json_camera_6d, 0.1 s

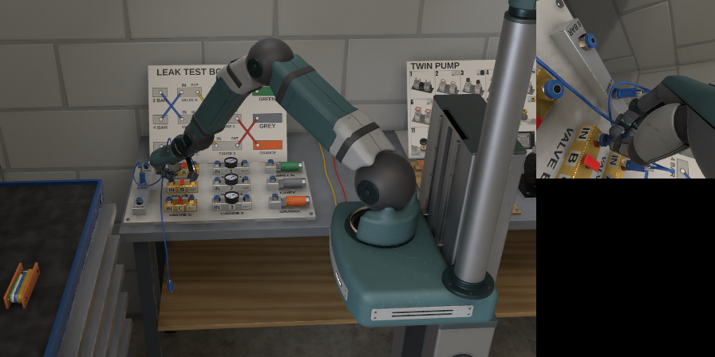R -272 -13 1805, 7 45 89, -98 -12 13, 1, tips 15 40 123, 23 52 125, 4 59 126. Base. Camera 1797, 0 -86 -52
{"arm": {"position": [-0.272, -0.013, 1.805], "rotation": [-0.162, 0.886, -0.435, -0.985, -0.116, 0.132], "gripper": 0.001, "thumb": [0.015, 0.040, 0.123], "index": [0.023, 0.052, 0.125], "middle": [0.004, 0.059, 0.126]}, "base": [0.000, 0.000, 0.000]}

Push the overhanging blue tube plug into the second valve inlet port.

{"arm": {"position": [-0.270, -0.002, 1.813], "rotation": [-0.158, 0.883, -0.442, -0.985, -0.108, 0.135], "gripper": 0.000, "thumb": [0.018, 0.065, 0.112], "index": [0.021, 0.041, 0.120], "middle": [0.005, 0.043, 0.119]}, "base": [0.000, 0.000, 0.000]}
